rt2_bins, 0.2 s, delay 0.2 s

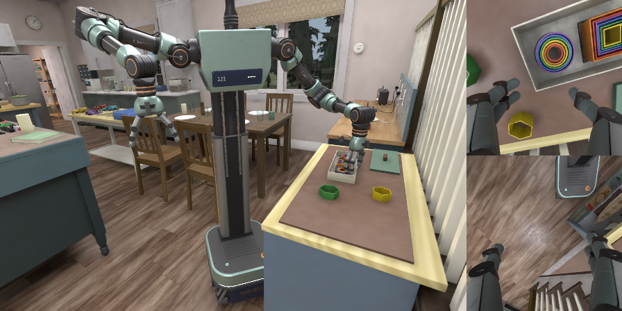R 362 -368 309, 0 0 -100, 0 100 0, 126, tips 0 -75 146, 12 74 147, -12 74 147. L 382 450 83, 0 0 -100, -43 90 0, 78, tips 0 48 145, 12 -47 147, -12 -47 146. Base. Camera 1171 -285 534, -91 21 -36, 25 97 -5

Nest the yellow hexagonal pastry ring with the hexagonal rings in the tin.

0 128 128 128 128 128 128 0 128 128 128 128 128 128 128 128 128 128 128 128 128 128 128 97 128 128 128 128 128 128 128 128 128 122 137 113
